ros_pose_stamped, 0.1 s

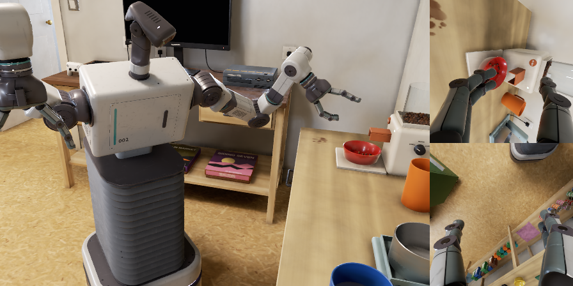R 544 -363 274, 0 0 -100, 0 100 0, 126, tips 0 -75 146, 12 74 147, -12 74 147. L 456 631 156, 53 52 -67, 48 47 74, 77, tips 0 78 144, 12 -17 147, -12 -16 146. Camera 1302 -375 594, -79 46 -42, 50 87 2
right_pose: {position: {x: 0.5443, y: -0.3626, z: 0.2735}, orientation: {x: -0.001, y: -1.000, z: 0.000, w: 0.001}}
right_gripper: {position: 0.1261}
right_thumb: {thumb_x: 0.0000, thumb_y: -0.0749, thumb_z: 0.1456}
right_index: {index_x: 0.0115, index_y: 0.0736, index_z: 0.1467}
right_middle: {middle_x: -0.0115, middle_y: 0.0736, middle_z: 0.1467}
left_pose: {position: {x: 0.4563, y: 0.6314, z: 0.1562}, orientation: {x: 0.353, y: 0.842, z: 0.376, w: 0.158}}
left_gripper: {position: 0.0771}
left_thumb: {thumb_x: 0.0000, thumb_y: 0.0778, thumb_z: 0.1443}
left_index: {index_x: 0.0115, index_y: -0.0167, index_z: 0.1466}
left_middle: {middle_x: -0.0115, middle_y: -0.0163, middle_z: 0.1462}

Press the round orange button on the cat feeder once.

finished: true
